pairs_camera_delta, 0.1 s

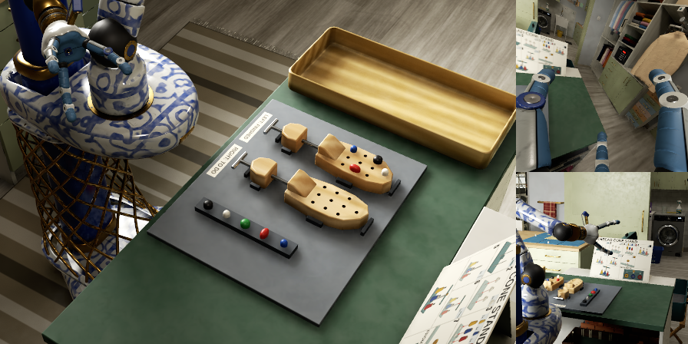R -318 -160 1416, 44 76 -48, -90 38 -23, 142, tips 0 -82 147, 71 41 147, -71 41 147. Base. Camera 1357, 1 -68 -73

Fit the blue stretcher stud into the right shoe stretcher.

position x=+29 y=+8 z=+4 rotation rx=+1.2 ry=-5.4 rz=-0.2 grip=-13 thumb thumb_x=+0 thumb_y=+11 thumb_z=+0 index index_x=-9 index_y=-5 index_z=+0 middle middle_x=+9 middle_y=-5 middle_z=+0 | base forward=+0 left=+0 turn_left=+0.0
